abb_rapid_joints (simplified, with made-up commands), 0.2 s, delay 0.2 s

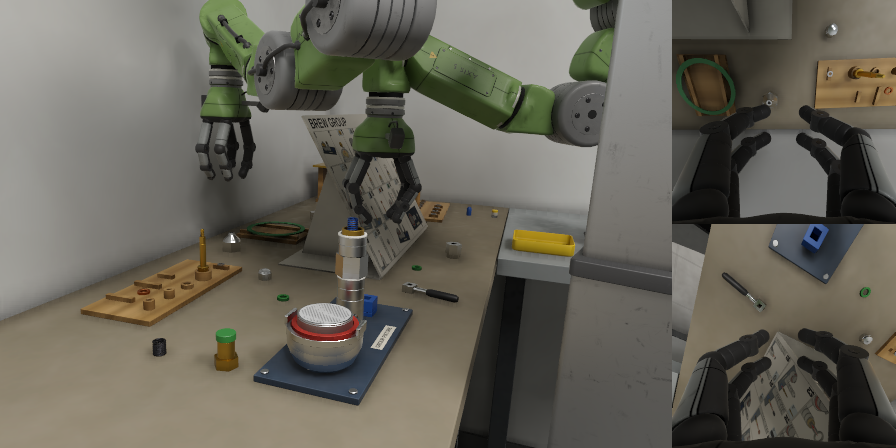R joints -36 -57 68 102 119 149 110, 261 -67 120, 0 0 -100, 71 71 0, 31, tips 18 -23 146, 18 24 147, -18 24 147, -18 -24 147. L joints -25 27 31 55 118 150 67, 563 -26 159, 0 1 -100, -24 97 1, 31, tips 19 24 146, 18 -23 147, -18 -23 147, -18 23 147. Torso joints 797. Base. Camera -151 640 287, 56 -80 -22, -81 -58 3
T_ROB_R: MoveAbsJ [-36.2,-56.9,68.1,102.2,118.6,149.4,109.8], v10, fine, tool0;
T_ROB_R: g_MoveTo 31.2;
T_ROB_R: Set_thumb [18.3,-23.4,146.5];
T_ROB_R: Set_index [18.4,23.8,146.8];
T_ROB_R: Set_middle [-18.4,23.6,146.7];
T_ROB_R: Set_ring [-18.4,-23.8,146.8];
T_ROB_L: MoveAbsJ [-25.0,26.8,31.1,55.2,117.8,150.1,67.0], v10, fine, tool0;
T_ROB_L: g_MoveTo 30.8;
T_ROB_L: Set_thumb [18.5,23.9,146.4];
T_ROB_L: Set_index [18.4,-22.9,146.6];
T_ROB_L: Set_middle [-18.4,-23.2,146.6];
T_ROB_L: Set_ring [-18.4,23.3,146.7];
Set_torso [797.2];
Set_base [0.0,0.0,0.0];

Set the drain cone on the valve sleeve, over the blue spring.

T_ROB_R: g_MoveTo 31.3;
T_ROB_R: Set_thumb [18.2,-23.6,146.5];
T_ROB_R: Set_index [18.4,23.7,147.0];
T_ROB_R: Set_middle [-18.4,23.3,146.6];
T_ROB_R: Set_ring [-18.4,-23.7,146.8];
T_ROB_L: MoveAbsJ [-25.6,31.7,20.2,58.7,123.1,143.4,90.5], v300, fine, tool0;
T_ROB_L: g_MoveTo 31.1;
T_ROB_L: Set_thumb [18.5,24.0,146.4];
T_ROB_L: Set_index [18.4,-23.7,147.0];
T_ROB_L: Set_middle [-18.4,-23.2,146.1];
T_ROB_L: Set_ring [-18.4,23.4,146.2];
